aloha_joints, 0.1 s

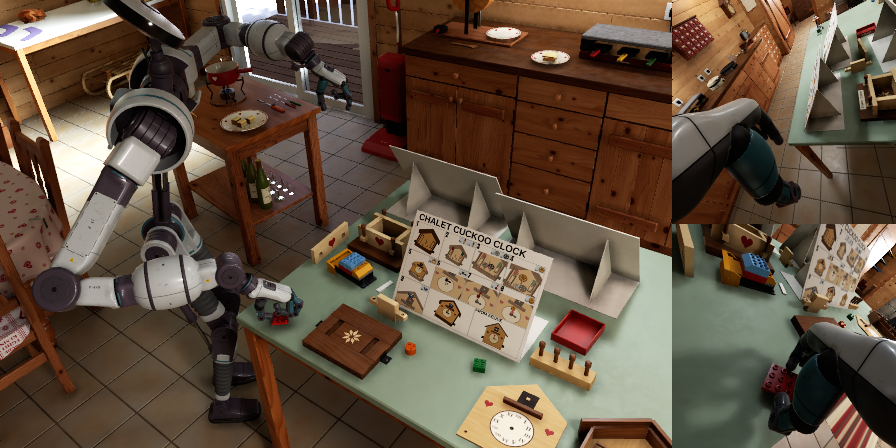R joints -39 36 22 133 30 -51 16, 303 -436 18, -1 -1 -100, 100 -4 -1, 25, tips 25 27 134, 25 88 135, 9 55 83. L joints 100 77 -88 127 67 -61 41, 578 300 352, 0 -1 -100, -97 26 0, 46, tips 21 -12 153, 21 -104 154, 8 -54 93. Torso joints 552. Base. Camera 446 -1797 1295, 3 82 -58, 99 -10 -9
[1.751, 1.341, -1.543, 2.219, 1.177, -1.068, 0.723, 0.39, 0.021, -0.012, 0.153, 0.021, -0.104, 0.154, 0.008, -0.054, 0.093, -0.681, 0.632, 0.387, 2.314, 0.521, -0.890, 0.280, 0.21, 0.025, 0.027, 0.134, 0.025, 0.088, 0.135, 0.009, 0.055, 0.083, 0.552, 0.000, 0.000, 0.000]

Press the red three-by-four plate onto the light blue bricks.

[1.750, 1.340, -1.544, 2.217, 1.177, -1.068, 0.722, 0.39, 0.021, -0.013, 0.153, 0.021, -0.104, 0.154, 0.008, -0.054, 0.093, -0.648, 0.637, 0.406, 2.348, 0.518, -0.966, 0.326, 0.08, 0.024, 0.032, 0.132, 0.026, 0.081, 0.134, 0.009, 0.055, 0.080, 0.552, 0.000, 0.000, 0.000]
